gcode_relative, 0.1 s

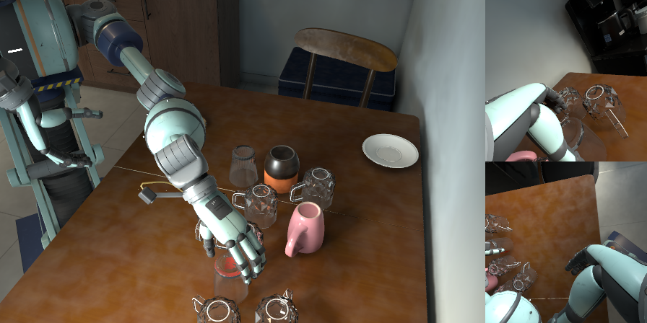R 546 87 253, 5 89 -45, 15 -45 -88, 85, tips 15 -3 124, 21 97 125, 4 97 125, -12 98 122. L 828 242 95, 16 5 -99, -93 -32 -17, 86, tips 15 4 125, 21 -97 125, 4 -97 125, -12 -98 122. Camera 1248 49 731, -68 36 -65, 47 88 -1

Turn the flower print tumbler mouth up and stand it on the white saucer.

T1 G91 G1 X0.0 Y0.0 Z0.0 A0.0 B0.0 C0.0 S84.8
T2 G91 G1 X0.2 Y0.0 Z-2.9 A0.0 B0.0 C0.0 S80.6
T2 M100 (thumb) -0.2 -2.8 0.3
T2 M100 (index) 0.0 2.5 0.0
T2 M100 (middle) 0.0 2.6 0.0
T2 M100 (ring) 0.0 2.4 0.0
